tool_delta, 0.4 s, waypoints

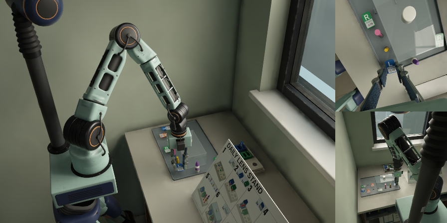R 10 1054 1088, 0 100 1, 99 0 16, 28. Base. Camera 1110, -2 58 82, 100 4 0

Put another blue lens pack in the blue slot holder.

R507509442500499489495 B500500500
